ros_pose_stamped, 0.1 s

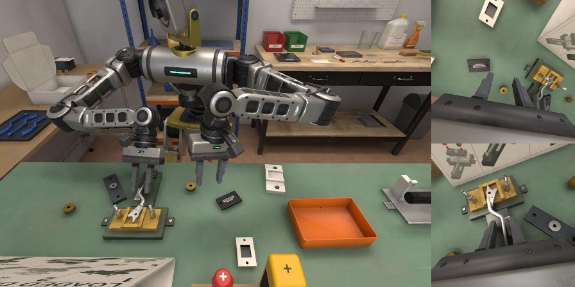R 443 -33 902, 64 5 -76, 7 -100 0, 28. L 441 172 982, 17 -7 -98, 45 -88 14, 42. Base. Camera 811 259 1384, -78 -15 -60, -19 98 0
right_pose: {position: {x: 0.4430, y: -0.0330, z: 0.9017}, orientation: {x: -0.939, y: -0.034, z: -0.343, w: 0.014}}
right_gripper: {position: 0.0278}
left_pose: {position: {x: 0.4411, y: 0.1718, z: 0.9822}, orientation: {x: 0.967, y: 0.237, z: 0.074, w: 0.057}}
left_gripper: {position: 0.0419}
base: {forward: 0.0000, left: 0.0000, turn_left: 0.000}

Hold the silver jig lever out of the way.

right_pose: {position: {x: 0.4428, y: -0.0326, z: 0.9001}, orientation: {x: -0.939, y: -0.034, z: -0.343, w: 0.014}}
